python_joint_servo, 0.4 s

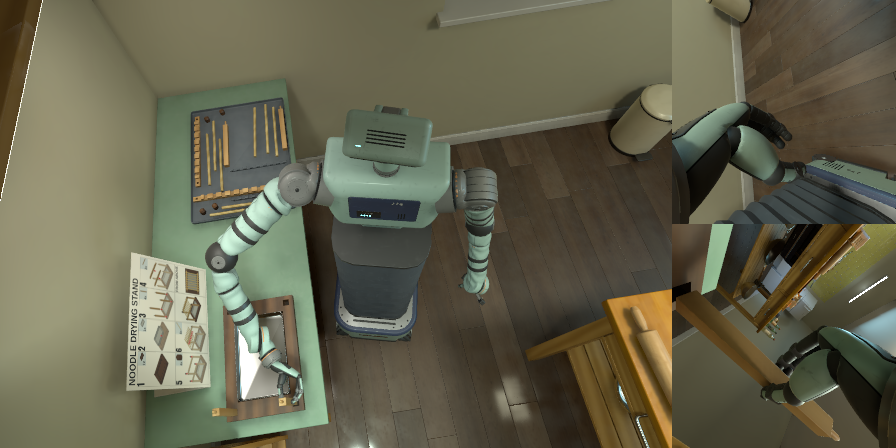R joints 47 56 -85 76 -110 -44 117, 569 -233 962, 99 14 -7, -14 99 -2, 16, tips 13 18 106, 17 46 105, 4 47 103. L joints -12 16 -10 46 38 -68 148, 40 354 555, 5 -40 -92, 79 -55 28, 30, tips 13 -18 104, 17 -61 105, 3 -60 105. Torso joints 370. Base. Camera 590 -9 2300, -40 -10 -91, -10 99 -6
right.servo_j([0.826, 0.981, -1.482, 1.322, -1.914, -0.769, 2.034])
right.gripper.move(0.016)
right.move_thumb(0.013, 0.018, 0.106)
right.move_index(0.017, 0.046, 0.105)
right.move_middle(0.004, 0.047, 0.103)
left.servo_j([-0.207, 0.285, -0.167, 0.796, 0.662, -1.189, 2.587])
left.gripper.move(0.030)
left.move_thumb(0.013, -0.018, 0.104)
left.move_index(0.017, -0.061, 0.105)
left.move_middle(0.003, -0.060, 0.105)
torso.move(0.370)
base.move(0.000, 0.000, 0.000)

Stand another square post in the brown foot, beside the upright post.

right.servo_j([0.814, 0.967, -1.476, 1.306, -1.918, -0.805, 2.037])
right.gripper.move(0.001)
right.move_thumb(0.014, 0.028, 0.104)
right.move_index(0.017, 0.038, 0.102)
right.move_middle(0.004, 0.045, 0.102)
